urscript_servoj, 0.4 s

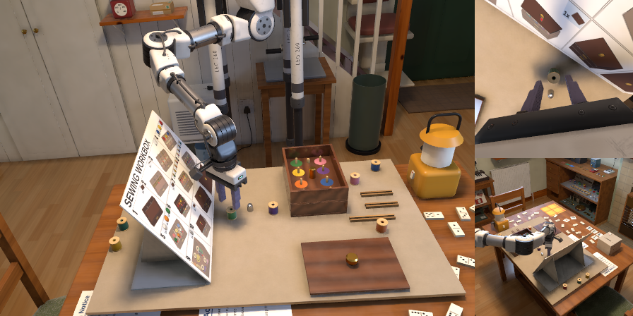R joints 58 93 -109 96 91 -71 -99, 751 -114 85, 0 0 -100, -70 -72 0, 44. Torso joints 690. Base. Camera 1589 -32 789, -83 -5 -56, 1 100 -9
servoj([1.0200, 1.6168, -1.9008, 1.6700, 1.5860, -1.2360, -1.7330])
rq_move(152)
set_torso([0.690])
set_base([0.000, 0.000, 0.0000])

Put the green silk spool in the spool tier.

servoj([1.0078, 1.6139, -1.9288, 1.6616, 1.5820, -1.2081, -1.7284])
set_torso([0.686])
